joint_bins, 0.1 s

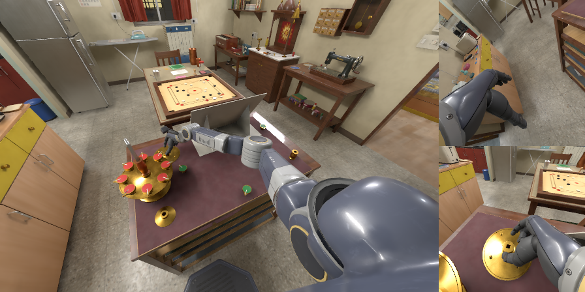R joints 11 69 -82 37 85 -31 29, 723 -2 876, 0 56 -83, 100 0 0, 29, tips 15 16 124, 15 78 125, 6 43 74, -10 40 66, -22 39 60. L joints 88 60 -52 84 63 -83 -18, 430 557 983, 0 0 -100, -100 -9 0, 96, tips 15 12 123, 21 -106 124, 4 -106 125, -13 -107 122, -28 -104 102. Torso joints 581. Base. Head -25 45. Camera 108 -32 1445, 64 -30 -71, -42 -91 0

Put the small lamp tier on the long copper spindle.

127 127 129 127 128 129 127 79 128 128 128 128 128 128 128 128 128 128 128 128 128 128 128 128 128 128 128 128 128 128 255 128 128 128 128 128 128 128 128 128 128 128 128 128 128 128 128 128 128 128 128 128
